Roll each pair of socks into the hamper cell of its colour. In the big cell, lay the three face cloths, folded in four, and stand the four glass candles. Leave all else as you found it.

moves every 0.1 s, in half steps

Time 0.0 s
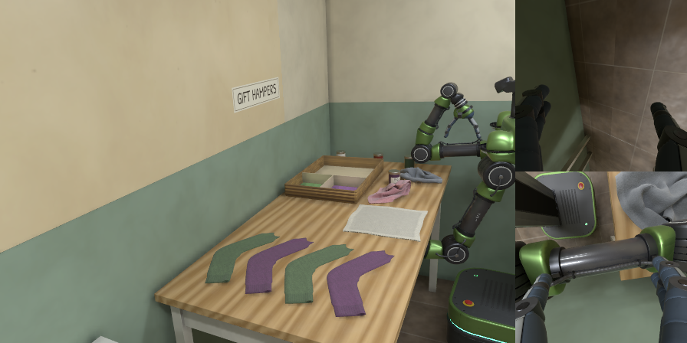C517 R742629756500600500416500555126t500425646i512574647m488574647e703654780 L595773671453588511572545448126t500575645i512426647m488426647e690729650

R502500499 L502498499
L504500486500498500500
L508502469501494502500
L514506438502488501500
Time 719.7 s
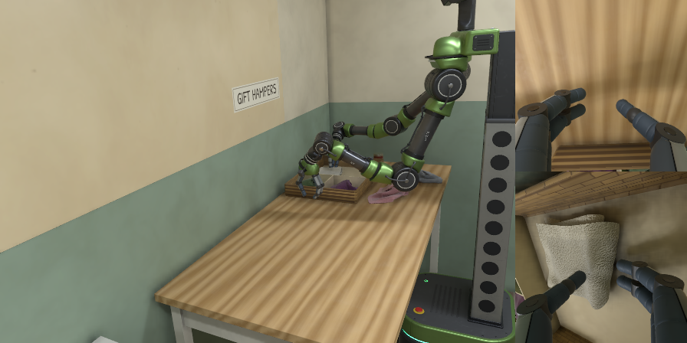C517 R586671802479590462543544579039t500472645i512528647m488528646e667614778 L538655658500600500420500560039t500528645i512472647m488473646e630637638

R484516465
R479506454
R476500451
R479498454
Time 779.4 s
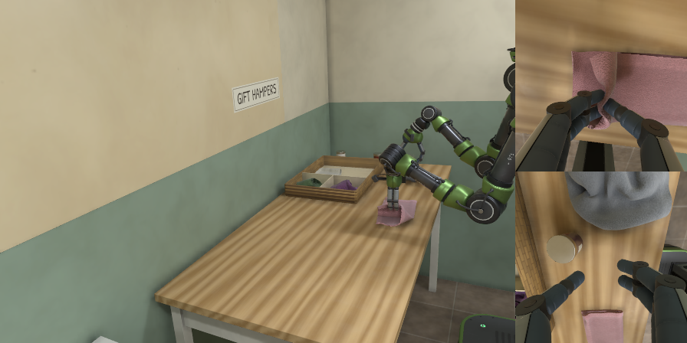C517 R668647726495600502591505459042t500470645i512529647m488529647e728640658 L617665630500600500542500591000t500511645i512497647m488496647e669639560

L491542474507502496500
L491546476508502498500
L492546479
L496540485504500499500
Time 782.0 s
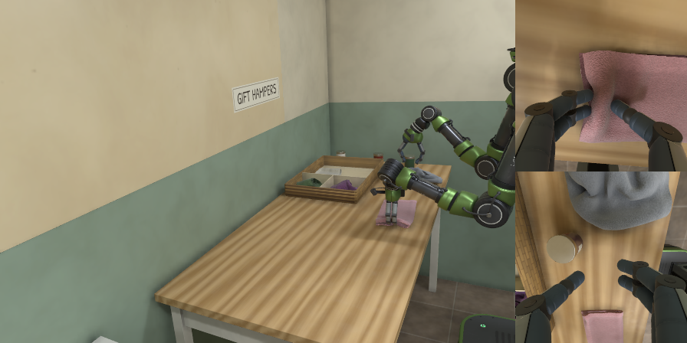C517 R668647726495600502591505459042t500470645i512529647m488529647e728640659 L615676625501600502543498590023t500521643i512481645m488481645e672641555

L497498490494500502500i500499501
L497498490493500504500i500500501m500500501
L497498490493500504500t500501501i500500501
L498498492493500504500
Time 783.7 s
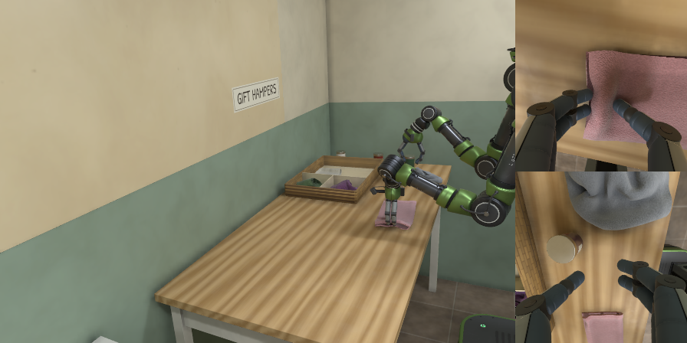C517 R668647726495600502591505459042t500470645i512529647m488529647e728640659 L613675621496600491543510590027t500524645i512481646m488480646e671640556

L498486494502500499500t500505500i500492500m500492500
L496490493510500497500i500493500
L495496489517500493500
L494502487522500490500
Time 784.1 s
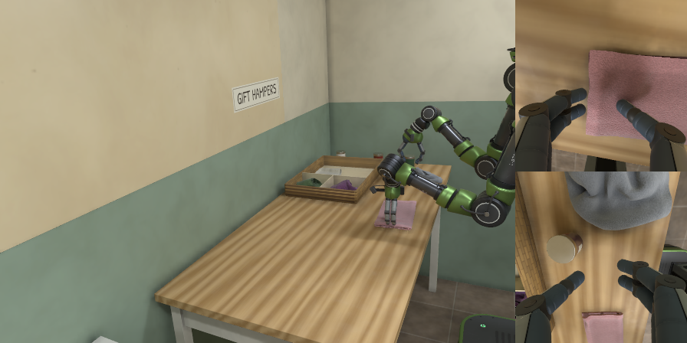C517 R668647726495600502591505459042t500470645i512529647m488529647e728640659 L613673621497600495543506590039t500529645i512473647m488473646e671641556

L494504487524500489500
L495508491518500491500
L498510494511500495500
L499512496
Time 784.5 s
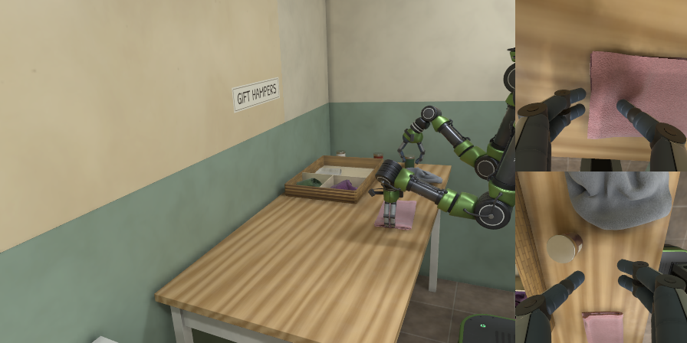C517 R668647726495600502591505459042t500470645i512529647m488529647e728640659 L612674619503600505543494590040t500529645i512472647m488472646e672641553

L501512498
L501512498
L502512499
hold
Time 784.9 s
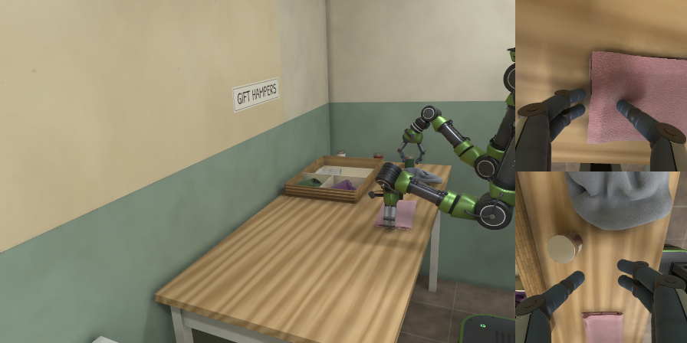C517 R668647726495600502591505459042t500470645i512529647m488529647e728640659 L612677619503600506543493590040t500529645i512472647m488472646e672641553

hold
hold
L502504499504500499500t500496500i500504500m500504500
L502504501508500498500i500505500m500505500
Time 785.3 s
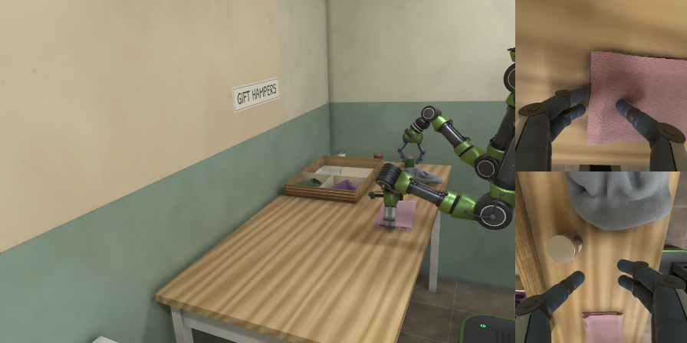C517 R668647726495600502591505459042t500470645i512529647m488529647e728640659 L612677620503600507543492590036t500527645i512474647m488474646e672641553

L503504503507500496500t500496500i500505500
L503504503t500496500i500505500m500504500
L504504505503500497500t500496500i500505500m500504500
L504504505504500499500t500496500m500504500
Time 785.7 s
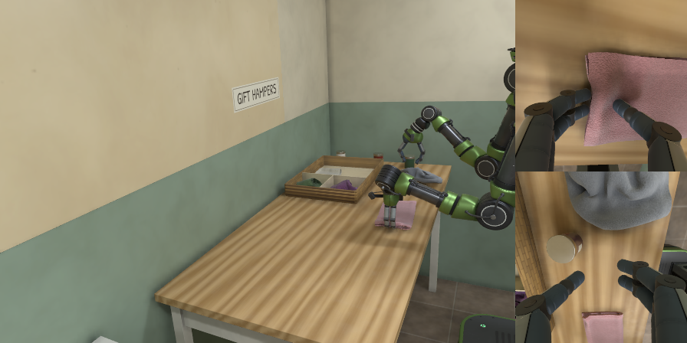C517 R668647726495600502591505459042t500470645i512529647m488529647e728640659 L612677621505599510543489590028t500523645i512479646m488478646e672641552

L505504505506500498500t500496500i500504500m500504500
L505504505506500498500t500496500i500504500m500504500
L505504505507500496500t500496500i500504500m500504500
L504504507507500496500t500496500i500504500m500504500
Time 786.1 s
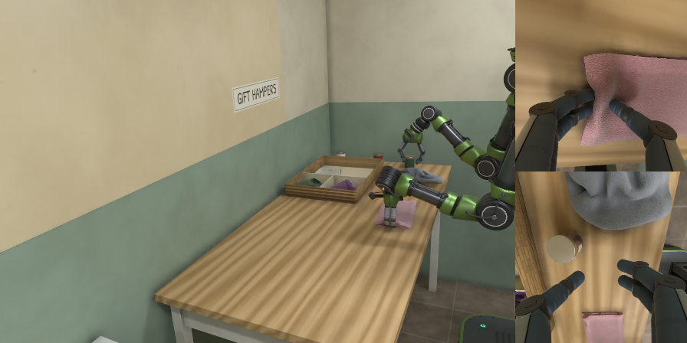C517 R668647726495600502591505459042t500470645i512529647m488529647e728640659 L613677622506599513543485589018t500519645i512484646m488483646e673641552

L504504505509500495500t500496500i500504500m500504500
L505504505509500495500t500496501i500504501
L505504505513500494500t500496501i500504501m500503501
L505504505513500494500t500496500i500504500m500503500
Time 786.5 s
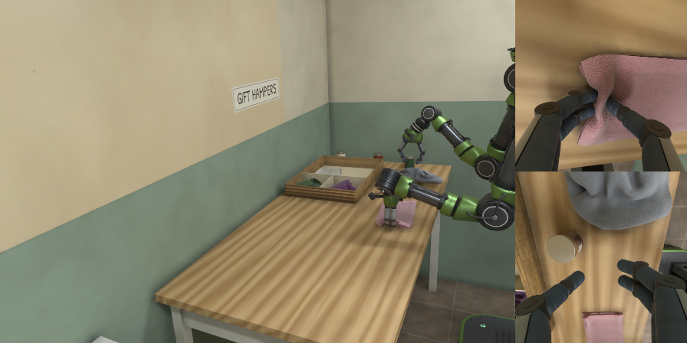C517 R668647726495600502591505459042t500470645i512529647m488529647e728640659 L613677623509598519542479588011t500514646i512488647m488486646e673641552

L503504503511500495500t500495500i500505500m500504500
Lt500494500i500506500m500505500
Lt500499500
Lt500499499i500504499m500505500
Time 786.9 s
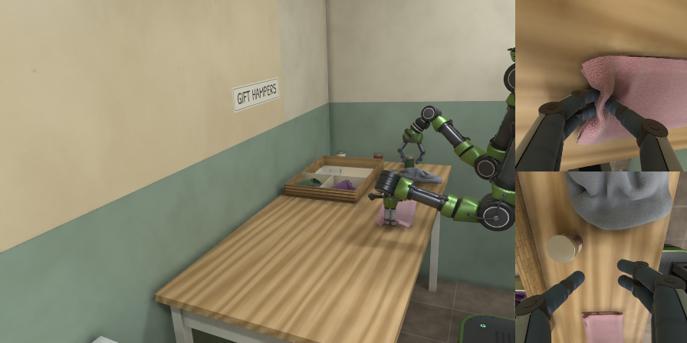C517 R668647726495600502591505459042t500470645i512529647m488529647e728640659 L613677623510597523542475587008t500514647i512490648m488488647e673641551

Li500501499m500506500
Li500501499m500506500
Lm500506500
Lm500507500
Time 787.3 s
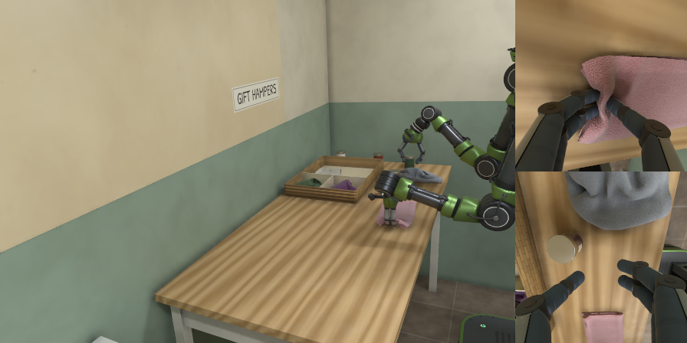C517 R668647726495600502591505459042t500470645i512529647m488529647e728640659 L613677623511597523542475587008t500516647i512490647m488492648e673641551

Lt500493497i500504498m500504498
Lt500487495i500509497m500508496
L504504501t500481492i500513495m500512494
L504494501t500481491i500514494m500514493
L504486501
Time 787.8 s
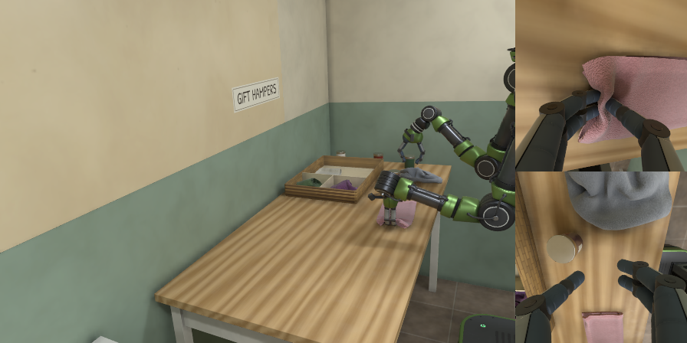C517 R668647726495600502591505459042t500470645i512529647m488529647e728640659 L613677623511597523542475587005t500514646i512492646m488492647e673641551

L505470505496500501500t500482492
L507458510491500505500i500512495
L511450518486498508500
L512448521480498510500
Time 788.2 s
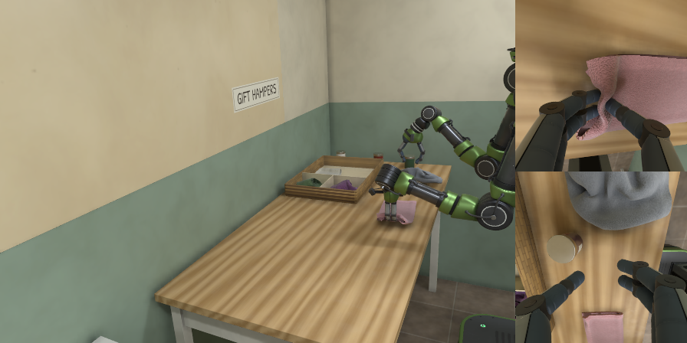C517 R668647726495600502591505459042t500470645i512529647m488529647e728640659 L614672625509598519542479588004t500513645i512491646m488492647e672641552

L513448523478498510500
L513450525478498510500
L514454529476500511500m500514494
L518456534474500511500
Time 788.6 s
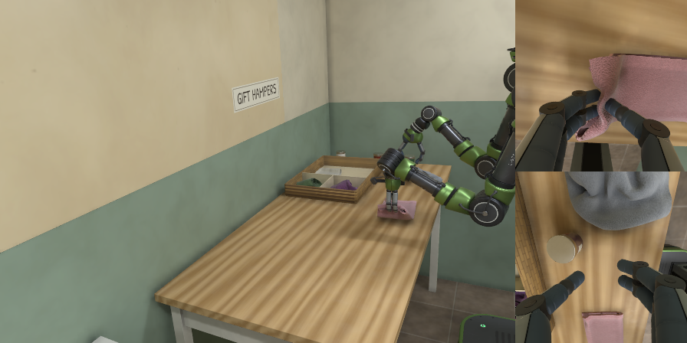C517 R668647726495600502591505459042t500470645i512529647m488529647e728640659 L616664629503600507542493590004t500513645i512491647m488492647e670640557

L521462538472500512500
L522464542471500514500
L523466544471500514500
L523468544471500514500
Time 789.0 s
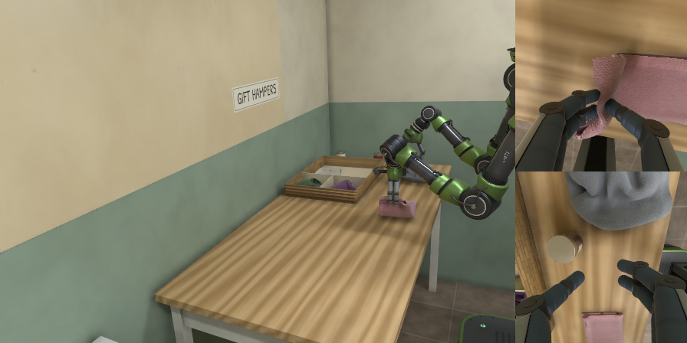C517 R668647726495600502591505459042t500470645i512529647m488529647e728640659 L619658635495599490542511590004t500512645i512491647m488491647e667637566

L523472544470500512500i500513494
L521478544470500512500
L521484544471500514500
L523490544471500514500
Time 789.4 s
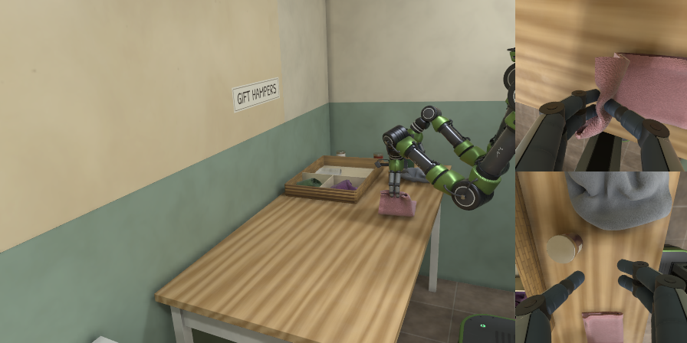C517 R668647726495600502591505459042t500470645i512529647m488529647e728640658 L622655642488596474541528587004t500512645i512491647m488491648e665633576

L523492544471500514500
L523496544469500515500
L523498544471500514500
L523502544471500514500
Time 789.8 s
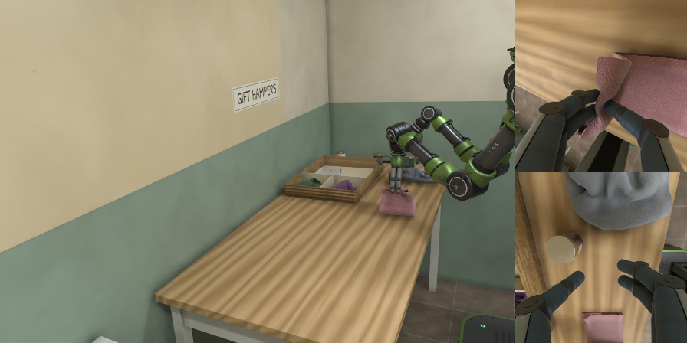C517 R668647726495600502591505459042t500470645i512529647m488529647e728640658 L626654649481589458538546580004t500511644i512490647m488491648e666629586

L523508544475500513500
L523514544476500511500
L525520543478500510500
L523522544480500510500
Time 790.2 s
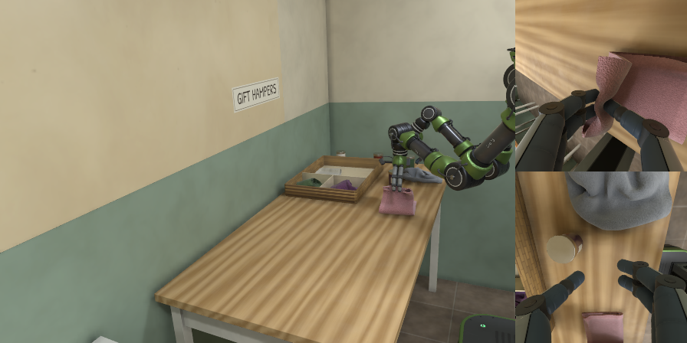C517 R668647726495600502591505459042t500470645i512529647m488529647e728640658 L629656656475581446534559573003t500511644i512490647m488490648e668623595

L521518538484500509500
L516514529488502508500
L511508518
Lt500486494
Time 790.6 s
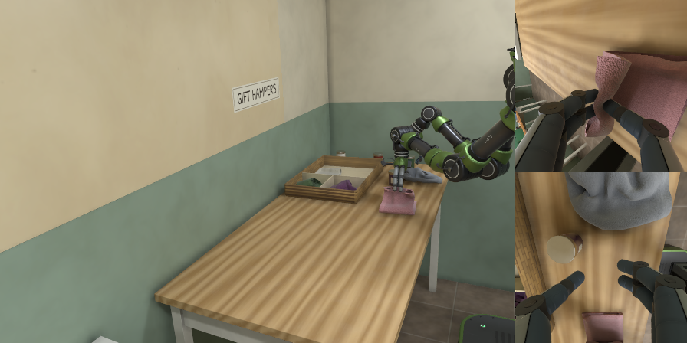C517 R668647726495600502591505459042t500470645i512529647m488529647e728640658 L632659661472575440532567568003t500510644i512490647m488490648e669619602

hold
hold
hold
L502502501
L504506507502500499500
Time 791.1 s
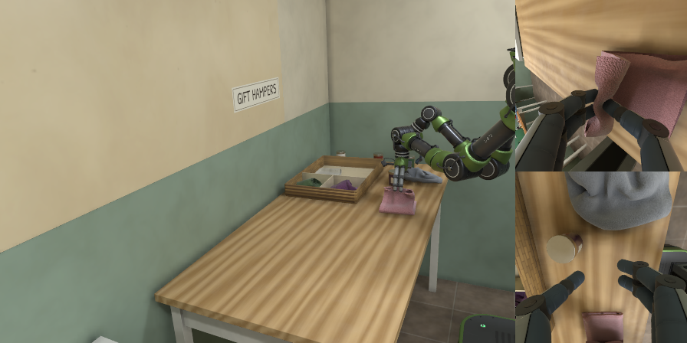C517 R668647726495600502591505459042t500470645i512529647m488529647e728640658 L632659662471574440532567567003t500510644i512490647m488490648e669619602

L506512515
L510516520503500497500
L511520526
L511522526506500498500
